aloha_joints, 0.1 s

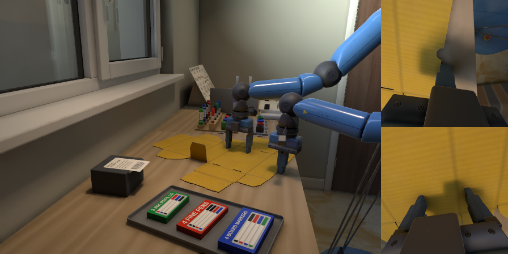R joints -28 35 49 0 -83 -57, 563 42 15, 0 0 -100, 100 -8 0, 78. L joints -11 -13 111 0 -95 -84, 359 163 13, 5 -1 -100, -99 9 -5, 0. Torso joints 663. Base. Camera 140 1096 414, 51 -82 -27, -85 -53 1
[-0.188, -0.229, 1.946, -0.003, -1.666, -1.473, 0.00, -0.489, 0.607, 0.850, 0.002, -1.457, -0.999, 0.83, 0.663, 0.000, 0.000, 0.000]

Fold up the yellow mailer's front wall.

[-0.203, -0.338, 2.030, -0.023, -1.452, -1.459, 0.00, -0.488, 0.612, 0.813, 0.006, -1.427, -1.004, 0.83, 0.662, 0.000, 0.000, 0.000]
